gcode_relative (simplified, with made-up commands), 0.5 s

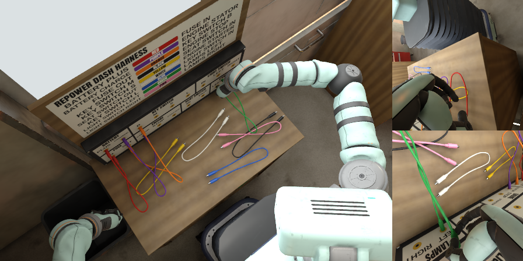R 568 -205 118, 52 -49 -69, 1 82 -58, 1, tips 14 29 91, 17 48 92, 6 38 52. L 445 343 144, 60 3 -80, 52 74 42, 10, tips 14 -23 90, 14 -56 91, 5 -36 63. Base. Camera 242 160 1075, 25 -18 -95, -60 -80 0

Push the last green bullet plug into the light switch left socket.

T1 G91 G1 X6.4 Y3.3 Z4.1 A0.2 B-2.7 C-2.2 S0.0
